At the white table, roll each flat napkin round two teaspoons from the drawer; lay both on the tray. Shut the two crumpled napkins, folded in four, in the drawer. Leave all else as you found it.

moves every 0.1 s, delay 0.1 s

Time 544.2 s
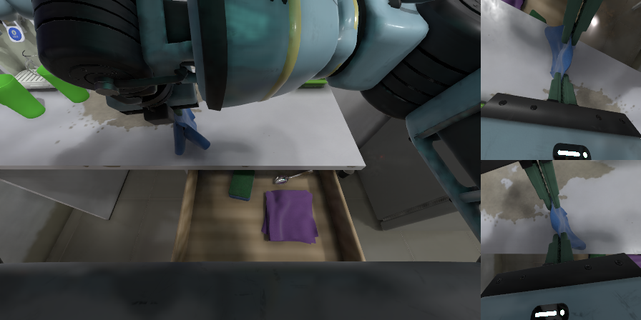C557 R470558318488583554598501521003e553521296 L467559333506595470402499478003e413515291 E500557

R508500495499491500500 L504500492500491501500
R509500494499491501500 L505500492499491500500
R509500494499491501500 L505500492499491500500
R509500495499491501500 L505500492500491501500
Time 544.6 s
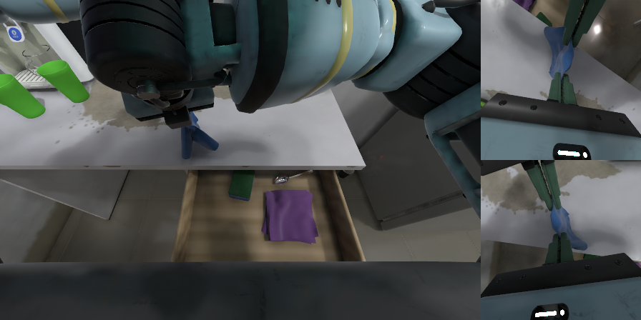C557 R474558315480583551594502534003e561523297 L469559329509595471406498465003e411515290 E500557

R509500495500490501500 L504500493500491501500
R509500494500491500500 L504500492500491500500
R509500494499491500500e517510501 L505500492500491500500
R509500494499491501500 L504499492499491501500
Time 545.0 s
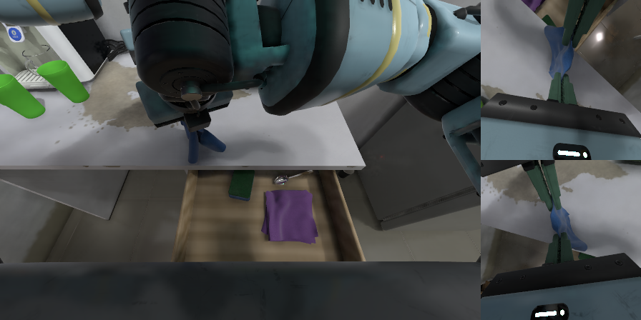C557 R478558313472583547588503548003e569525297 L471559326512595473412497452003e408514289 E500557

R509501495500491501500 L505500492499491501500
R509500495500491500500 L505500492500491500500
R509500494499491500500 L504499492500491500500
R509500494499491501500 L504499493500490500500
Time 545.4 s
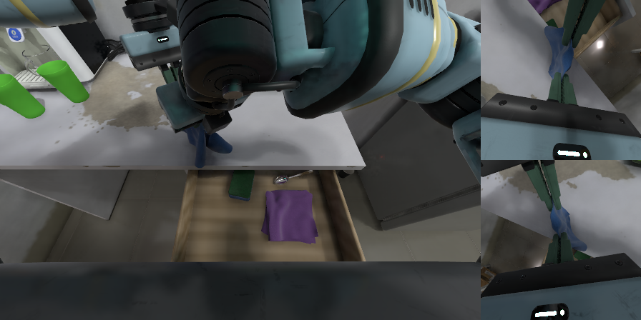C557 R482558310465583542580504559003e576528297 L473558322515595474420496440003e405513287 E500557

R509499494500491501500 L505500493499491501500
R510499494500490501500 L505500492499491501500
R510500494499491501500 L505500492500491500500
R509501494499491500500 L505500492500491500500
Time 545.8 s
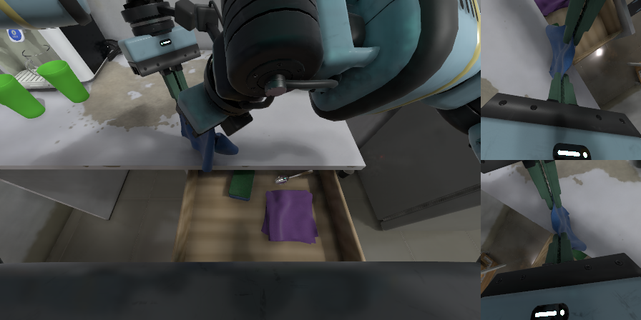C557 R486557308458583536571505570003e584530296 L475558319518595476429495429003e403513286 E500557

R508500495500491500500 L504500492499491501500
R508501495499491500500 L505501491499491500500
R508502495499490501500 L506502491499491500500
R508502495499490501500 L506502491499491500500
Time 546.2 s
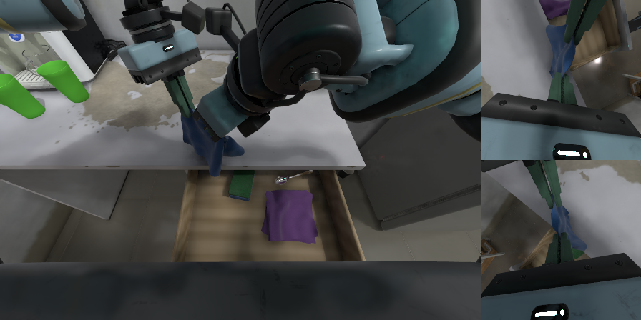C557 R490558305453583529560506580003e590533294 L477559315520595477440494420003e402512285 E500557

R508502496499491500500 L506502491499490500500
R507503496499491500500 L506502491500490500500
R507503496499491500500 L506502490500491501500
R508502495499491501500 L506502490499491501500
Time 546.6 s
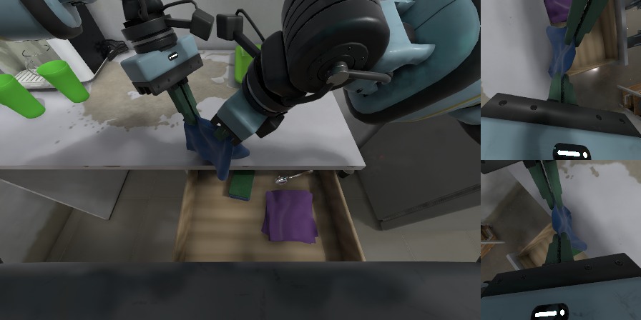C557 R493559303449583521548507587003e595536292 L480560311523595480453493412003e400511284 E500557

R508502495499491501500 L506502491499491500500
R507502495499491500500 L506502491499491500500
R507502496500491500500 L506502491499491500500
R508502496500491500500 L506502491499491500500
